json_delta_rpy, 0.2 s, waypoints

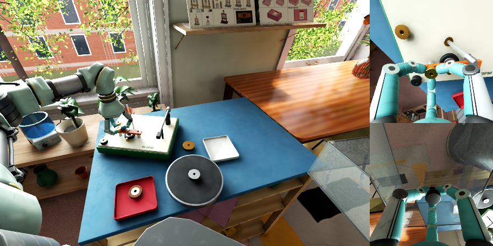R 398 -333 302, 0 0 -100, 0 100 0, 15, tips 0 -13 144, 14 10 144, -13 10 145. L 473 509 79, 0 0 -100, 63 -77 0, 22, tips 0 18 133, 17 -10 133, -17 -10 133. Base. Head 24 38. Camera 104 35 533, 72 32 -62, 41 -91 0

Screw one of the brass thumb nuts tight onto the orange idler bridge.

{"right": {"position": {"x": -0.2, "y": 0.2, "z": 2.0}, "grip": 0.29, "thumb": {"thumb_x": 3.0, "thumb_y": 28.0, "thumb_z": -19.9}, "index": {"index_x": -46.5, "index_y": -24.5, "index_z": -61.5}, "middle": {"middle_x": 45.5, "middle_y": -23.4, "middle_z": -53.5}}, "left": {"position": {"x": 0.1, "y": -0.1, "z": -0.4}, "rotation": {"roll": 0.0, "pitch": 0.0, "yaw": -34.0}, "grip": 0.05, "thumb": {"thumb_x": 0.0, "thumb_y": -2.0, "thumb_z": -2.0}, "index": {"index_x": -5.0, "index_y": 3.0, "index_z": -3.0}, "middle": {"middle_x": 5.0, "middle_y": 3.0, "middle_z": -3.0}}}
